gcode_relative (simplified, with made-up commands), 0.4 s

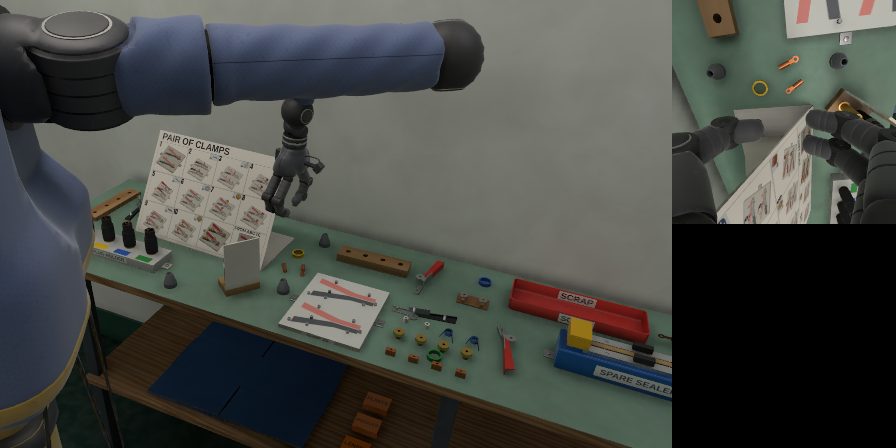R 548 -562 171, 3 6 -100, -76 65 2, 41, tips 0 -32 159, 15 31 161, -15 31 160. Base. Camera -735 -443 863, 85 -16 -49, -16 -99 6

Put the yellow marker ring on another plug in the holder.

G91 G1 X29.4 Y-26.9 Z-71.5 A-0.1 B-0.4 C-0.4 S40.9
